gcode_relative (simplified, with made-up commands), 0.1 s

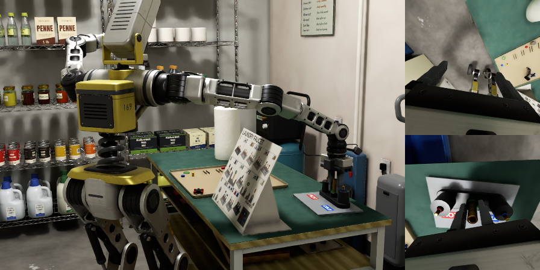R 326 -690 55, 0 0 -100, -57 -82 0, 27. L 511 264 410, 0 0 -100, 2 -100 0, 110. Base. Camera -1357 -988 581, 88 43 -19, 44 -90 -2

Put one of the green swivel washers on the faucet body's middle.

T1 G91 G1 X-0.3 Y0.0 Z-0.5 A0.0 B0.0 C0.0 S41.4
